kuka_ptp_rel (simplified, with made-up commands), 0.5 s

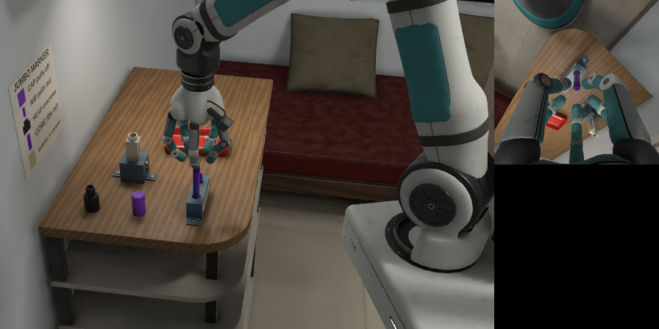R joints 48 16 113 0 51 -15, 378 -353 146, 0 0 -100, 84 -54 0, 39, tips 0 -28 147, 26 -9 147, 16 23 147, -16 23 147, -27 -8 147. Torso joints 647. Camera 522 640 813, -20 -80 -57, -98 21 5

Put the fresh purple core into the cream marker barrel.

PTP_REL {A1 -0.05, A2 3.40, A3 1.27, A4 0.00, A5 -4.60, A6 0.05}
GRIP(25.9)
SET_thumb({thumb_x 0.0, thumb_y 6.3, thumb_z -0.1})
SET_index({index_x -6.1, index_y 1.3, index_z -1.4})
SET_middle({middle_x -3.4, middle_y -5.5, middle_z -1.0})
SET_ring({ring_x 4.0, ring_y -5.4, ring_z -1.0})
SET_little({little_x 6.9, little_y 1.4, little_z -1.0})
